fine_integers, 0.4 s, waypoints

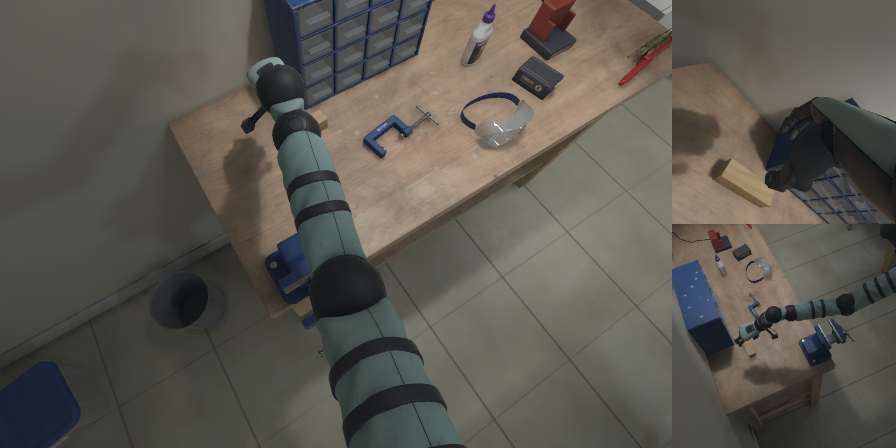R 764 -189 1055, 18 -25 -95, 98 5 17, 60, tips 15 10 124, 24 84 126, 5 84 125, -11 40 66, -27 38 59. Base. Camera 248 -30 1643, 31 -19 -93, -53 -85 0
76420,-18890,105534,19696,20349,-772,5954,1481,960,12435,2388,8426,12558,500,8401,12541,-1129,3995,6602,-2715,3809,5947,0,0,0

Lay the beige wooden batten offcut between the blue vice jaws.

76407,-18888,101833,19694,20351,-771,5989,1526,969,12453,2389,8390,12529,500,8424,12580,-1131,3998,6595,-2698,3830,5962,0,0,0
